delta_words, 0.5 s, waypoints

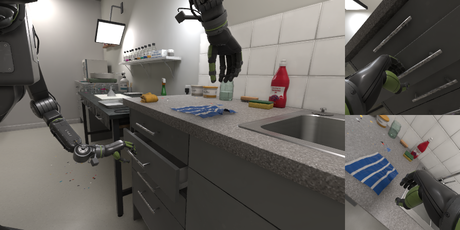R 142 5 548, 1 100 1, 69 -1 72, 38, tips 15 20 124, 21 74 125, 4 73 126, -12 74 122, -28 76 109. L -200 401 800, 59 71 39, -59 71 -39, 36, tips 15 -22 124, 21 -73 126, 4 -72 125, -12 -73 121, -28 -75 109. Base. Camera 1052, 0 22 97, 100 -2 0

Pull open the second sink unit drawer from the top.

R left 1 close 1t500500500i500500501m500499500r500500500l500499500 L right 7 down 9 away 5 tipaway 0 close 1t500500500i500500500m500501500l500500500 B500499500
